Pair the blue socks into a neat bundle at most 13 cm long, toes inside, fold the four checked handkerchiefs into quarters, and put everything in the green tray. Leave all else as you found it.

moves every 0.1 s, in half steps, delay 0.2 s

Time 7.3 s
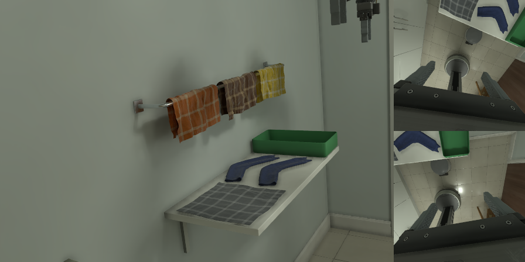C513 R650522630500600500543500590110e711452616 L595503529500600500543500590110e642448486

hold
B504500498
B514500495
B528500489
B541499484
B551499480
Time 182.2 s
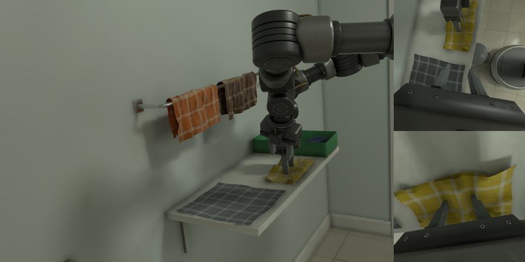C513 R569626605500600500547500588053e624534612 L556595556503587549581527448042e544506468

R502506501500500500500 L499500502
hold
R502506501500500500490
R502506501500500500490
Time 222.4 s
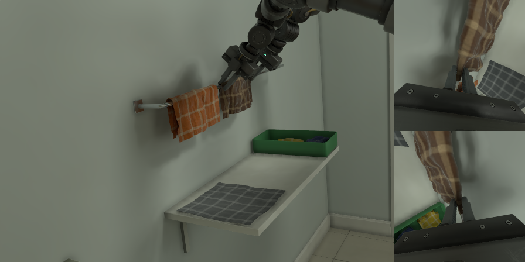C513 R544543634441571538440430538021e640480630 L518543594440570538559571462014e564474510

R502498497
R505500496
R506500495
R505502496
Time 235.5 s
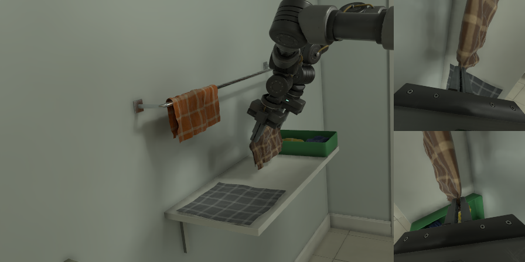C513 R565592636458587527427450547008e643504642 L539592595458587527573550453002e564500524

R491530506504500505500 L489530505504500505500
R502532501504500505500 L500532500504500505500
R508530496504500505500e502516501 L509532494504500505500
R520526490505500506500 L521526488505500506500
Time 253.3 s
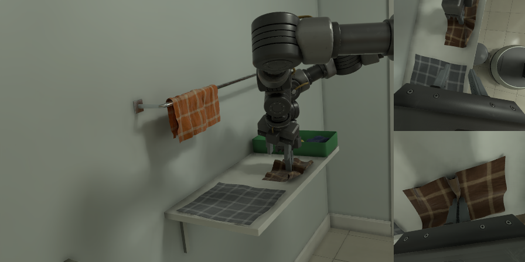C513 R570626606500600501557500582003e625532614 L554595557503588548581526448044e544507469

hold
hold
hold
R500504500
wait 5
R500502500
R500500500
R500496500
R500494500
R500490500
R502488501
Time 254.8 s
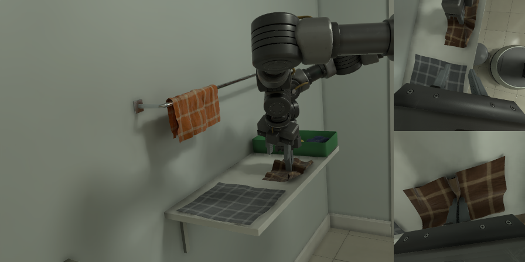C513 R570626606500600500557500582003e625532615 L554595557503588548581526448044e544507469

R502484501
R500482500
R500478500
R500478500
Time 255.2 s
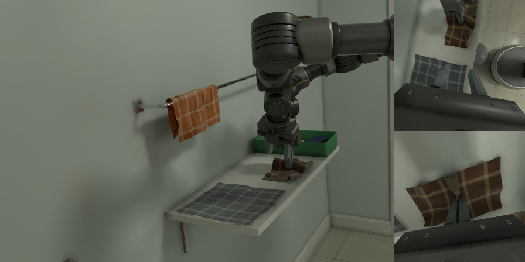C513 R571623606500600501557500582003e626530616 L554595557503588548581526448044e544507469

R500478500
R500478500
R500478500
R500480500
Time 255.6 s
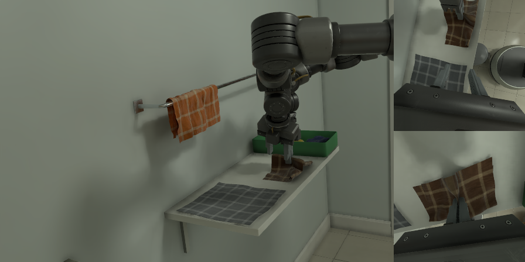C513 R570618606500600501557500582003e626527617 L554595557503588548581526448044e544507469

R501486498
R501490498
R500494500
hold
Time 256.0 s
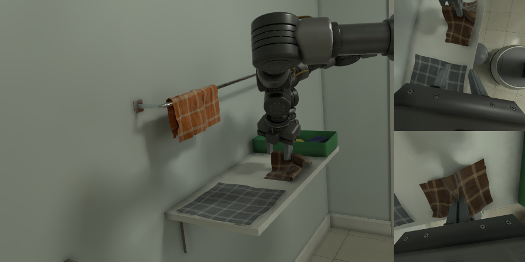C513 R571615606500600501557500582003e626525618 L554595557503588548581526448044e544507469

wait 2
R500496500
R500490500
R500484500
R502480501
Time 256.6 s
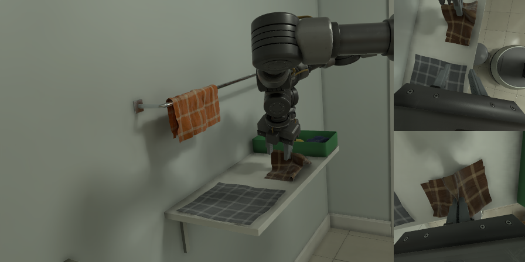C513 R570614606500600500557500582003e626524618 L554595557503588548581526448044e544507469

R502476501e499478504
R499474502498498499500e500474500
R499474502e498470499
R499474502e502474501
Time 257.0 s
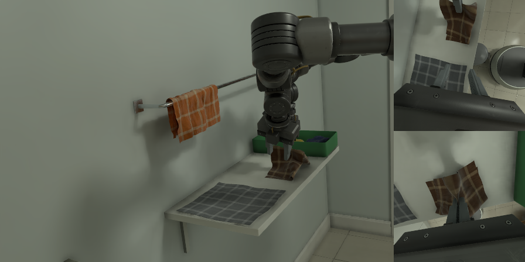C513 R570611606500600500557500582003e626522619 L554595557503588548581526448044e544507469

R499474502500498500500e500478503
R498474503500494500500e499482502
R498472503500490500500e499480502
R498474503500490500500e500480500
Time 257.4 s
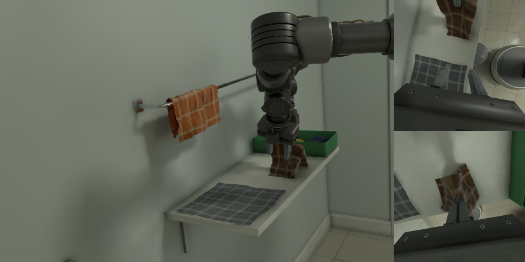C513 R570605607500600500556500583003e626516619 L554596557503588548581526448044e544507469

R496474505500490500500e499476502
R497476508500490500500e500474500
R497478508500490500500e500474500
R496480505500492500500e500476500
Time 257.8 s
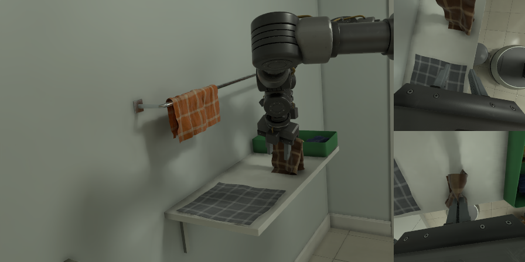C513 R569600607500600500550500586003e626512619 L554595557503588548581526448044e544507469

R499486504
R498490503500496500500
hold
hold
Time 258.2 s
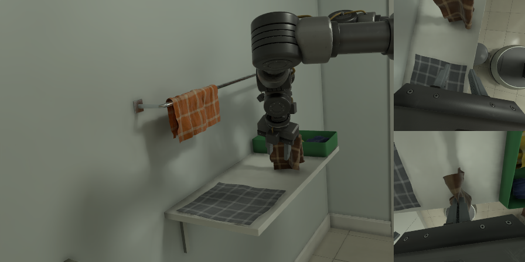C513 R569596609500600500545500589003e626508619 L554595557503588548581526448044e544507469

hold
hold
hold
hold
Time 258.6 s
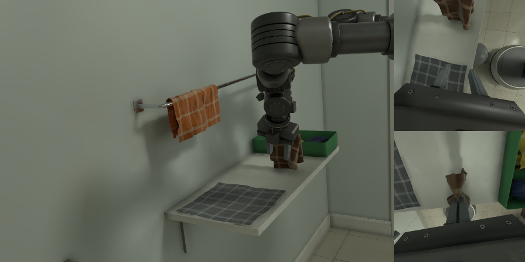C513 R569596609500600500544500590003e626508619 L554595557503588548581526448044e544507469

hold
hold
hold
hold
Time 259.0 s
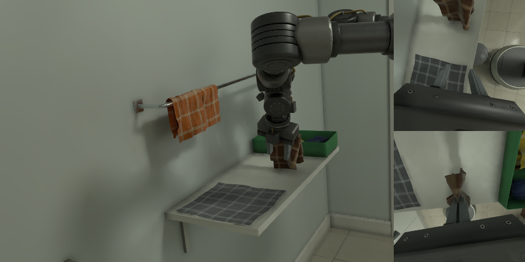C513 R569596609500600500544500590003e626508619 L554595557503588548581526448044e544507469

hold
hold
hold
hold
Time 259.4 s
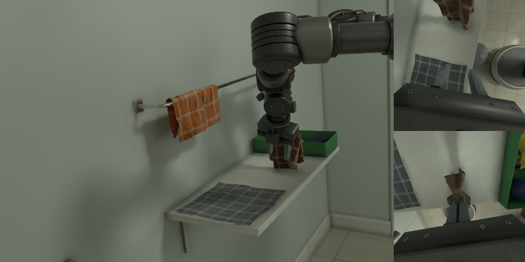C513 R569596609500600500544500590003e626508619 L554595557503588548581526448044e544507469

hold
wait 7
R502498501
R502494504502496501500
R501488508502492501500
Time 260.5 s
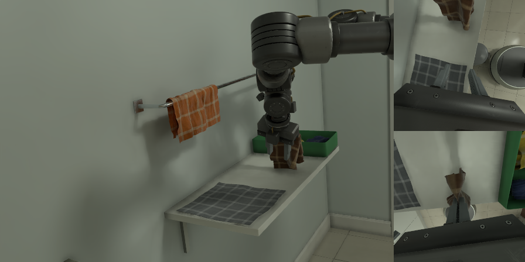C513 R569596609500600500544500590003e626508619 L554595557503588548581526448044e544507469

R502482514503486502500
R505478521502482504500
R505474524504478505500
R506472526504476505500
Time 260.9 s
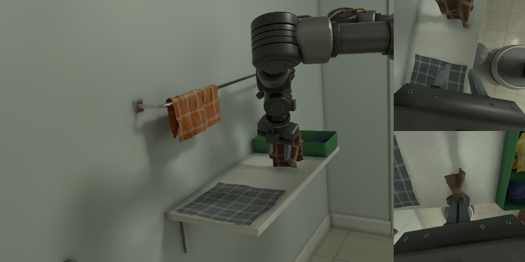C513 R569593611499600501538499593003e628505621 L554595557503588548581526448044e544507469

R504472528505476504500
R504474528505476504500
R504476528506474505500
R504480528505474506500
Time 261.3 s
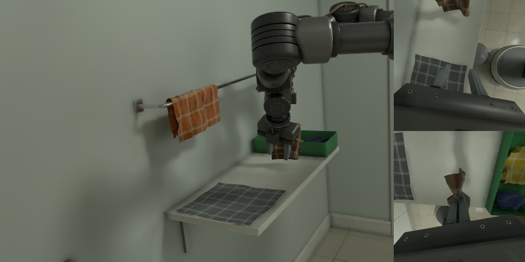C513 R570588616495600504522497597003e631500626 L554595557503588548581526448044e544507469

R506484529504476505500
R506484529505476504500
R505486531509476504500
R505488531511476505500e518478516
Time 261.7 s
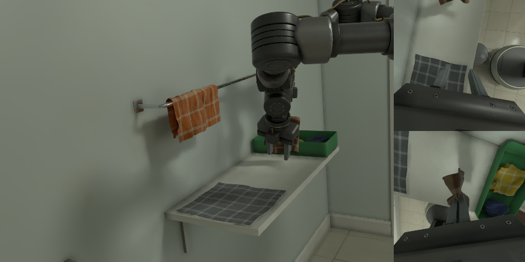C513 R571584622491599506505495600003e635496630 L554595557503588548581526448044e544507469

R505488531511478505500
R508490530511478505500
R506490532511478505500
R505490534511478505500
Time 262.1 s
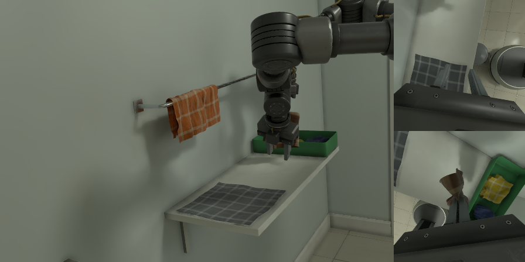C513 R572581628486598511488487598003e639492634 L554595557503588548581526448044e544507469

R505490534511478505500
R506490532511478505500
R506492532510478507500
R505494534511476505500
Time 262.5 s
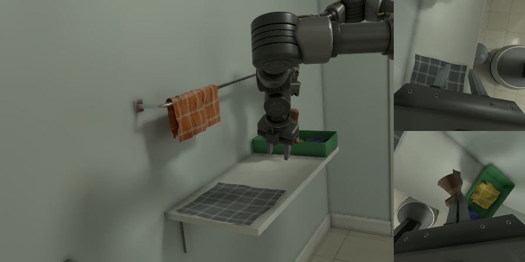C513 R573579635480597516474479594003e643490638 L554595557503588548581526448044e544507469

R505494534511476505500
R504494535512478507500
R505494534512478507500
R506496536511478505500
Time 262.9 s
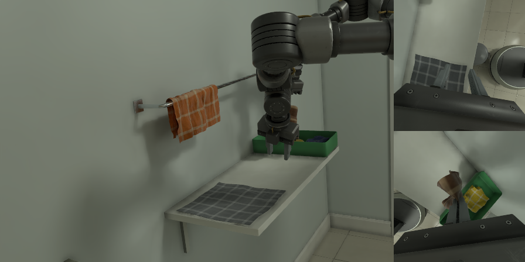C513 R574578641474595519461472588003e647489641 L554595557503588548581526448044e544507469

R506496536512480507500e527510527
R505498541514480508500
R507502545517482507500
R509504546517482507500
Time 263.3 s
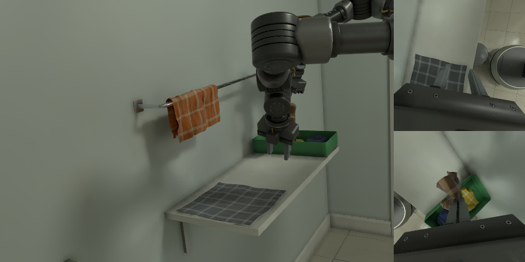C513 R575577650465591523449461577003e654489648 L554595557503588548581526448044e544507469

R507504547517482507500
R508506550519484509500e536524531
R506508549519484509500e535528530
R506510549519484509500
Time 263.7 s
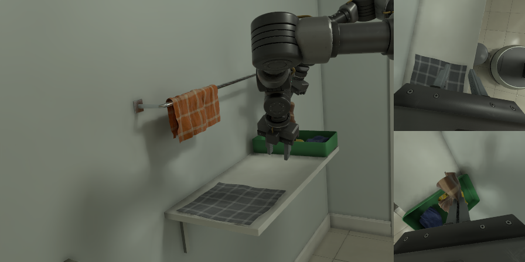C513 R576578659458586529442450564003e661492653 L554595557503588548581526448044e544507469

R500510547519484509500
R498512543519484509500e529528521
R493512537516484509500e526538522
R488512533516488509500e520538517
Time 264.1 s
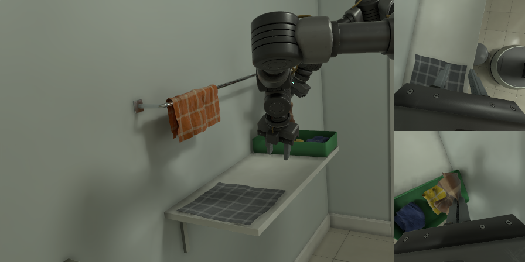C513 R577580668450580534439440552003e665495657 L554595557503588548581526448044e544507469

R484516533513492512500e513534512
R479522529513496517500e504534508
R473526530511500518500e500536503
R472528529510500517500e498548503
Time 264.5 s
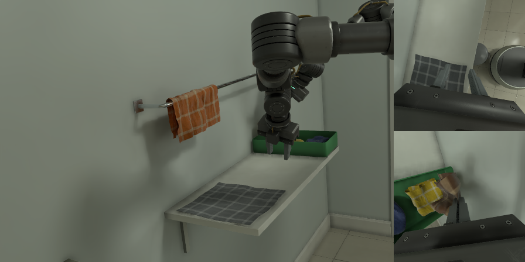C513 R574583676441571538440430538003e670504661 L554595557503588548581526448044e544507469

R473528527509500514500e500556503
R476524522508500513500e499550502 Le500498500
R481518516507500510500
R487512508504500508500
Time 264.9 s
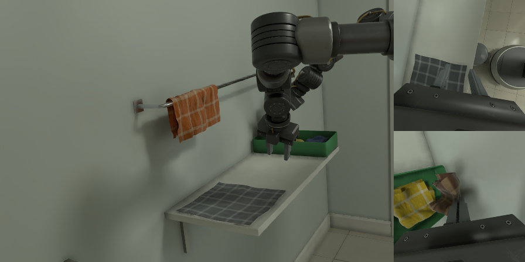C513 R568589682434562542448421533003e669514661 L554595557503588548581526448044e544507469

R492504504
hold
hold
hold
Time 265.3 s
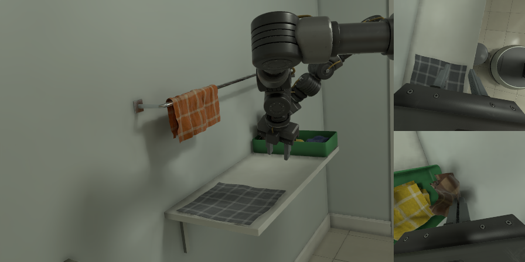C513 R566591684431557544452418531003e668517661 L554595557503588548581526448044e544506469

hold
hold
hold
hold
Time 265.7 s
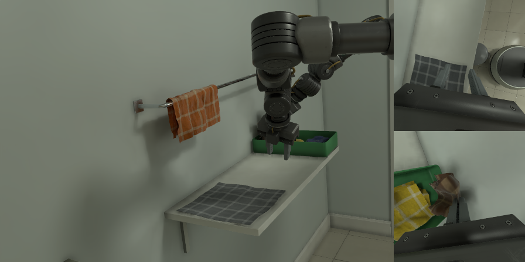C513 R566591684431557544452418531003e668517661 L554595557503588548581526448044e544506469

hold
hold
hold
hold
hold
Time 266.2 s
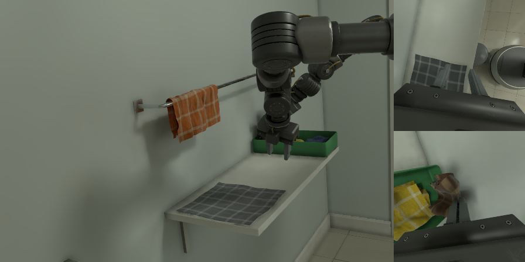C513 R566591684431557544452418531003e668517661 L554595557503588548581526448044e544506469

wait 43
R500498503500498500500
R500496507499496502500
R499494512498494503500
R501494513496492505500
R501496516495490504500
R500496517494490505500
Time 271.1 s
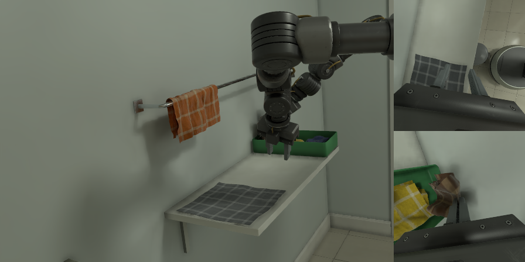C513 R566591686429557541452418531003e670517661 L554595557503588548581526448044e544506469

R500498517495490506500
R501502516496492505500
R502508514496492502500
R502514511496492502500
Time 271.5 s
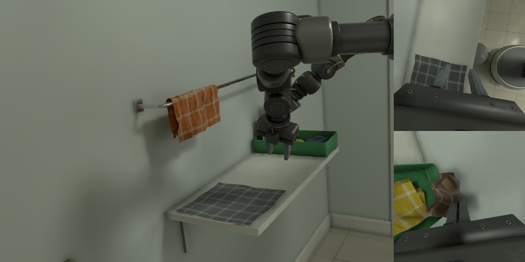C513 R566590689424556534453417530003e673518663 L554595557503588548581526448044e544506469

R502520504498494503500
R501520496
R498516489500500500500
R498510486
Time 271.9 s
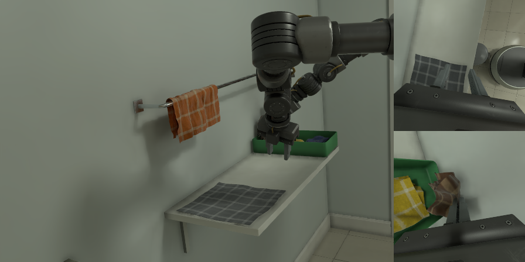C513 R566593691422555529453417530003e674522663 L554595557503588548581526448044e544506469

R497506483501502498500
R499506482501504498500
R500504480501504498500
R503504480501504498500
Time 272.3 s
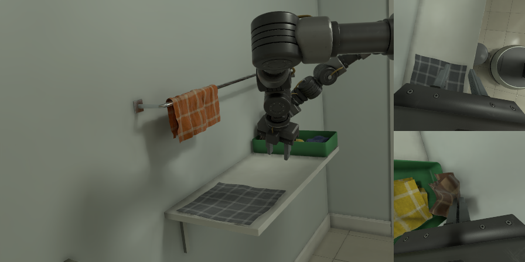C513 R566596688423556530452417530003e673522662 L554595557503588548581526448044e544506469

R504502481501504498500
R504500481500502497500
R501498486501502498500
R500500490
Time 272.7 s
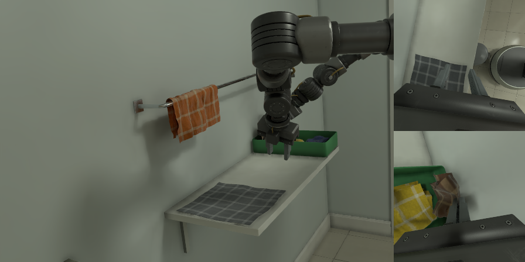C513 R566596684424556533452418531003e672522662 L554595557503588548581526448044e544506469

hold
hold
hold
hold
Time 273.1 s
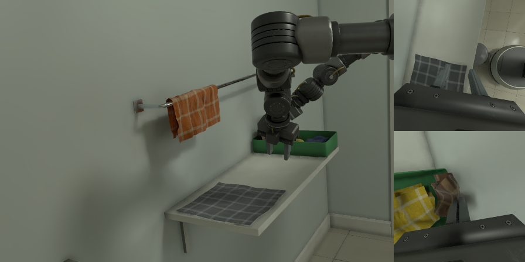C513 R566596682425557533452418531003e672522662 L554595557503588548581526448044e544506469

R505500496
R510500493500502497500e502488501
R517500487
R519500484501502498500
R525506483502502497500
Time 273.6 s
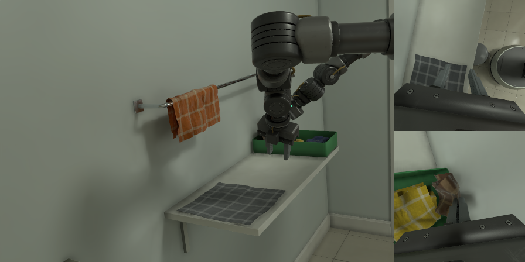C513 R568596681426558534451419531003e673520662 L554595557503588548581526448044e544506469

R526508484501504496500
R528510486
R527512483499502494500
R527514483499502494500
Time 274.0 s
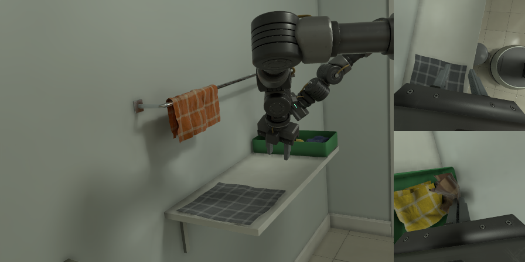C513 R573598678428559536450419532003e675520663 L554595557503588548581526448044e544506469

R525516483499504494500
R525520486499504494500e500498500
R523520485499502494500
R524522488498502493500
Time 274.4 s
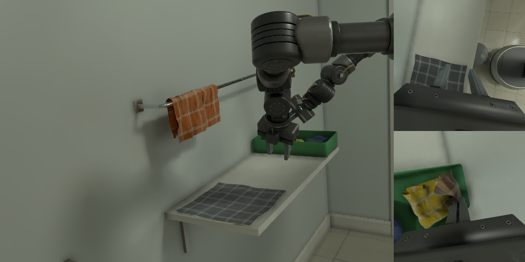C513 R579601674431562537448422533003e677520664 L554595557503588548581526448044e544506469

R524524488497502490500
R521526488497504490500
R519528487497504490500
R518530489495502489500
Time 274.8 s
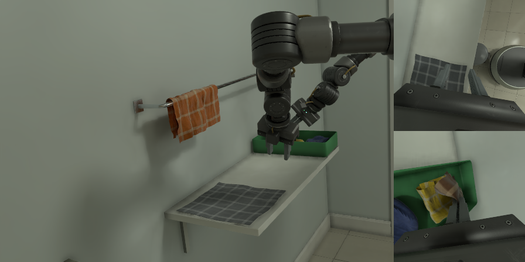C513 R583606672435566537444425536003e677521664 L554595557503588548581526448044e544506469

R517530490495502489500
R516530492495502486500
R513530492495502486500
R510528493494502488500
